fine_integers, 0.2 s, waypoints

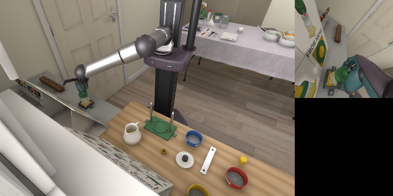R 478 -362 97, 1 1 -100, -52 -85 -1, 45, tips 15 17 124, 21 76 125, 4 77 125, -13 70 122, -28 73 109. Base. Camera 1053 343 771, -69 -31 -66, -41 91 0
47817,-36209,9699,-30167,8463,-105,4470,1526,1684,12432,2132,7620,12510,363,7688,12522,-1269,7043,12186,-2755,7280,10934,0,0,0

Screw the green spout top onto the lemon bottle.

47632,-36307,9556,-26302,17192,-29,2978,1933,5191,11419,2035,5605,12050,426,6485,12224,-1270,7038,12189,-2748,7266,10933,6,-12,3
